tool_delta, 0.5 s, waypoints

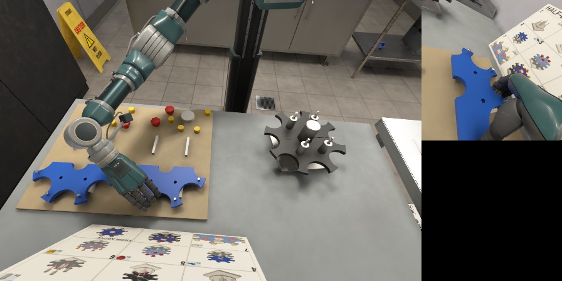R -170 578 250, 16 99 2, 76 -11 -65, 96, tips 21 -24 117, 21 92 125, 3 87 127, -15 93 124, -28 107 100. Base. Camera 611, 3 81 59, 100 -4 0

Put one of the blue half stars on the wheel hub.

R499497495501500500488t494513504i506474499m500477495r497474498l500500500 B500500500
